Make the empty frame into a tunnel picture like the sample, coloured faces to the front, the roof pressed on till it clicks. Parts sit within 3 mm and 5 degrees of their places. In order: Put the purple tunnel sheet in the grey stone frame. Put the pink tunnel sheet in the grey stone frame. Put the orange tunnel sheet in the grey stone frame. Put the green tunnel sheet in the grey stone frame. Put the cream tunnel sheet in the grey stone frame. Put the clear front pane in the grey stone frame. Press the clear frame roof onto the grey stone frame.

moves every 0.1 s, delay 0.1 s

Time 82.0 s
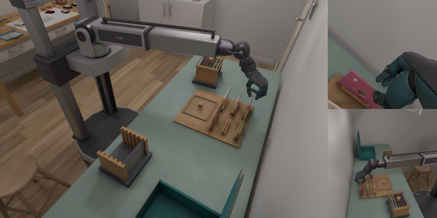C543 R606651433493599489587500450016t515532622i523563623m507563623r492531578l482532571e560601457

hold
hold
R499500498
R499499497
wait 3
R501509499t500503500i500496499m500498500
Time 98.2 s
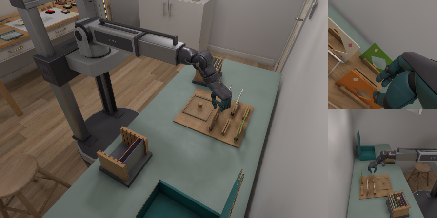C543 R562654415493599489587500451016t515532622i523564623m506563623r492532578l481532571e518604444

hold
hold
hold
R500504500t500504500i500495499m500497500
R500508500t500505500i500494499m500495500
R500507500t500505500
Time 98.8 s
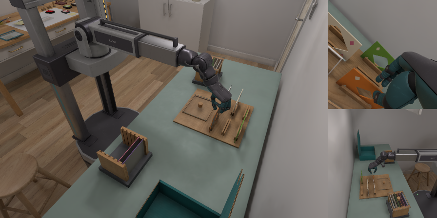C543 R562657415494599489587500450010t515535622i523560622m506561623r492532578l481532571e518606444

Rt500505500m500495500
R500500499t500504500i500496499m500495500
Rt500504500i500496499m500495500
Rt500505500i500496499m500495500
Rt500501500m500499500
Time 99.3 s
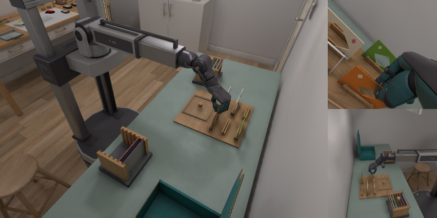C543 R562657415494599489587500450001t515539623i524555621m506555623r492532578l481532571e518607444

Rt502518491i498493497m499492495r500499498l501500498
Rt505533479i496485494m498483489r500499496l502499496
Rt508543468i495479490m498477485
Rt508541470i496479490r500499496l502500496
Ri498479490r500499496l502500496
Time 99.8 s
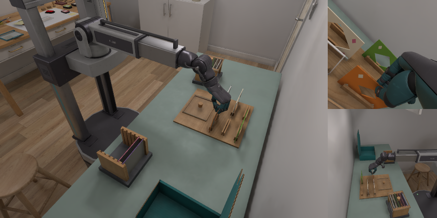C543 R562657415494599489587500450000t515542621i523553621m506553622r492531574l483531567e518607444

Rr500499496
Rr500499496l501499496
Rr500499496l501499496
Rr500499496l502499504
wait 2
Rl501500506
Rl501500506
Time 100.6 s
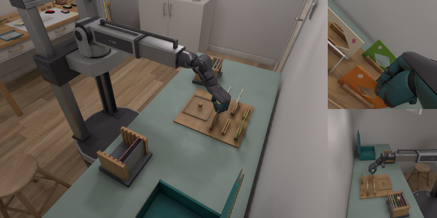C543 R562657415494599489587500450000t515542621i523553621m506553622r492529571l483528566e518607444

hold
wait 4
R500496499
R500492499
R500483499
R499475499
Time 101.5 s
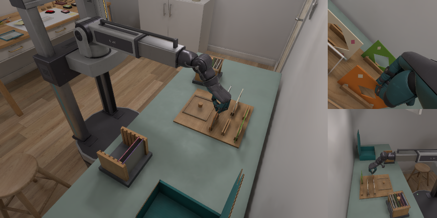C543 R562655415494599489587500450000t515542621i523553621m506553622r492529569l483528569e518604444

R496464498
R491456495500500499500
R482456491496500492500
R473460487492501486500
R464468484489501481500
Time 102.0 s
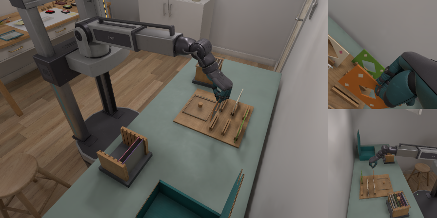C543 R557635412501599485586492450000t515542621i523554621m506553622r492529569l483528569e507590444

R459475482487501480500
R455483480488501481500
R454489478489500484500
R454494476491501487500
R454497476493501491500
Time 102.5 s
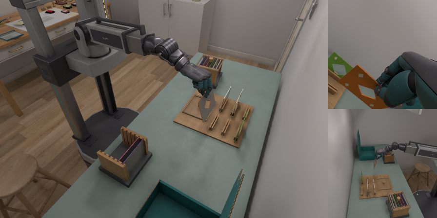C543 R536624402531589466578456455000t515542621i523554621m506553622r492529569l483528569e476595444

R454499476495501494500
R454500476497501497500
R455501476499501501500
R456501476500501504500
R457500476502501506500
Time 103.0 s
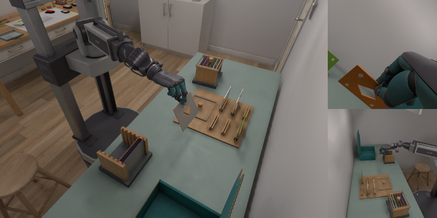C543 R509623388536585460574449457000t515542621i523554621m506553622r492529569l483528569e455597437

R457500475504501508500
R457500475505501511500
R457500475506501513500
R458499475507501515500
R458500475507501516500
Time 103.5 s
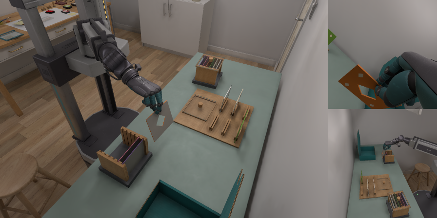C543 R488623377521592467581465453000t515542621i523554621m506553622r492529569l483528569e442589424

R458500475508501517500
R460501476509500517500
R467501479508500515500
R474502483506500512500
R483504489503500507500
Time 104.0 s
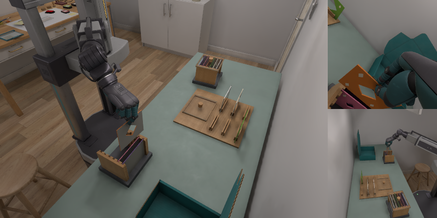C543 R467624365495598480587494450000t515542621i523554621m506553622r492529569l483528569e436580408

R491505494501501503500
R497504498
R500501499500500501500
hold
hold
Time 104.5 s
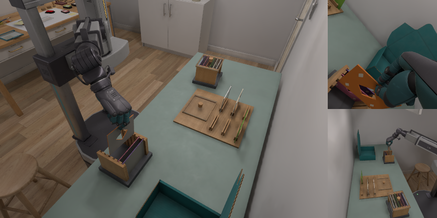C543 R462625363490598482587499450000t515542621i523554621m506553622r492529569l483528569e434581406

hold
hold
hold
R502501501
hold
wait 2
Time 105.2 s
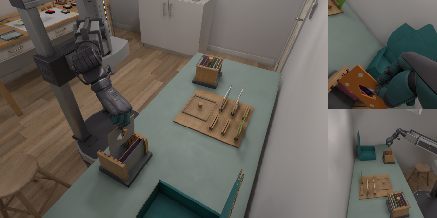C543 R463625364490598482587499450000t515542621i523554621m506553622r492529569l483528569e435581406

R501501499499497498500
R501501499499495496500
R501502499499496497500
R500503500
R501505500
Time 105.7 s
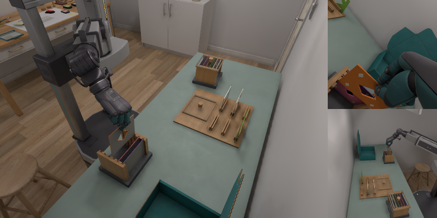C543 R463627363495598480589495454000t515542621i523554621m506553622r492529569l483528569e432583406

R501507500
R502507501
R502506502
R502506502
R501508500501500499500
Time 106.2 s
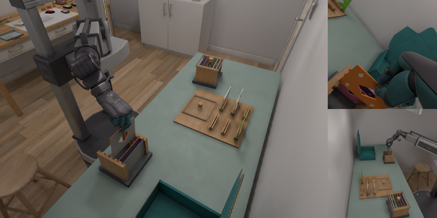C543 R463630364495598480589495454000t515542621i523554621m506553622r492529569l483528569e433585407

R498512495504500497500
R496514491507500496500
R497510492506499497500
hold
hold
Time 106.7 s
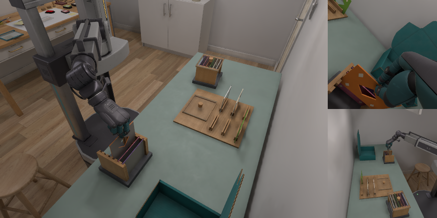C543 R462635362500599488589495455000t515542621i523554621m506553622r492529569l483528569e430589401

hold
R500512501498501497500
R500526501496501493500
R499536502494500488500
R499538502492499485500
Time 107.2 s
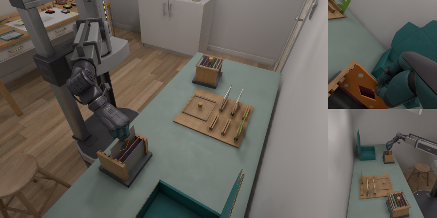C543 R462644362509598483588484455000t515542621i523554621m506553622r492529569l483528569e426600404

R498532502490500484500
R498522501491501485500
R499513501494501490500
R500507500
hold
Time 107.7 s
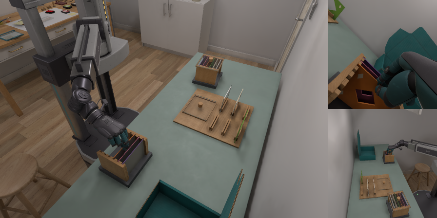C543 R462654362528592471582461458000t515543621i523555621m506554623r492529569l483528569e419616410

hold
hold
R501501500499500498500t503522488i498488495m499488493r500500499l500500501
R500501500498500496500t500501500i500501500m500501500r500500501l500500501
R500501500497500495500t500499500r500500501l501500500
R499500500497500496500r499500500l500500499
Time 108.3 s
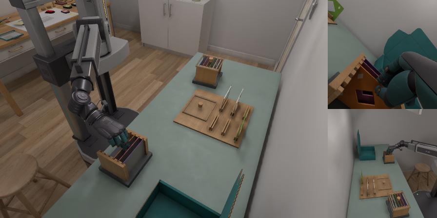C543 R461654362532590469580457459000t515542621i523558622m506557624r493529569l482528569e417618410

Rt500499499i500499500m500500499r500500499l501500499
R500500500500500499500i499500500
Rt500497499i499502500m500502499
Rt500497500m500503499
R501499501t500494501i500504501m500504500r499500502l500501501
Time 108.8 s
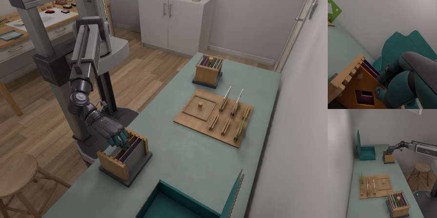C543 R461654362534589468579455459006t515538620i523560622m506560623r493529568l482528569e417619411

R500493501t500493501i501505501m500505500r499500503l500501500
R500487502499500499500m500503500
R505482503497500495500t500497501i501501500r500501503l501502500
R515480506494500490500i500499500r500501503
R534483511492500486500r500501503
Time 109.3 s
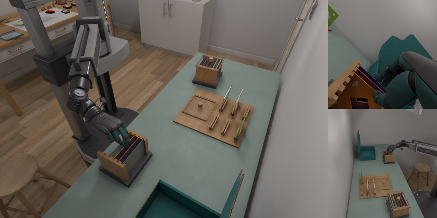C543 R465646364542583463574445462016t515532622i524564623m506563623r492530573l481530569e417616414

R551489516492500485500i500499500r499501503l501502500
R560495519493500487500r499501503
R562499519494501490500r499501503l501501501
R562500519496501494500r500501503l501501502
R563501519
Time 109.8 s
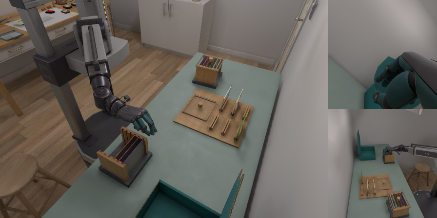C543 R496643374555570455563430467016t515532622i524563623m506563623r491531578l482531570e437623424

R564500519501500500500
R564500519502500502500
R563499519503501506500
R564499518505501509500
R565498518507500511500
